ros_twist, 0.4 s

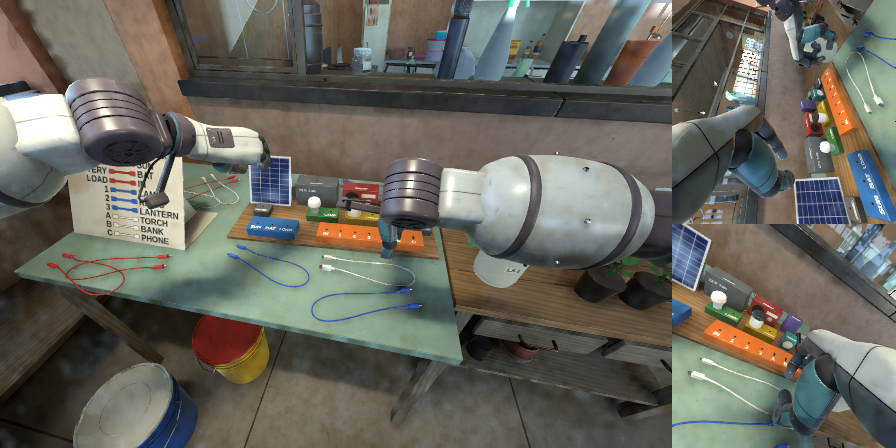R 649 -56 153, 0 -1 -100, 98 -18 0, 10, tips 24 37 133, 26 80 135, 9 54 92. L 703 270 306, 70 20 -69, -39 91 -13, 11, tips 21 -36 153, 23 -80 155, 9 -55 93. Base. Camera 233 11 572, 75 10 -66, 14 -99 0

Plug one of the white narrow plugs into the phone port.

right_twist: {linear: {x: -0.002, y: 0.001, z: -0.177}, angular: {x: 0.01, y: 0.01, z: 0.00}}
right_gripper: {position: 0.008}
right_thumb: {thumb_x: 0.000, thumb_y: 0.003, thumb_z: -0.001}
right_index: {index_x: 0.000, index_y: -0.002, index_z: 0.001}
right_middle: {middle_x: 0.000, middle_y: 0.000, middle_z: 0.000}
left_twist: {linear: {x: -0.073, y: -0.188, z: -0.001}, angular: {x: 0.01, y: 0.01, z: -0.45}}
left_gripper: {position: 0.011}
left_thumb: {thumb_x: 0.000, thumb_y: 0.000, thumb_z: 0.000}
left_index: {index_x: 0.000, index_y: 0.000, index_z: 0.000}
left_middle: {middle_x: 0.000, middle_y: 0.000, middle_z: 0.000}
cmd_vel: {linear: {x: 0.000, y: 0.000}, angular: {z: 0.000}}
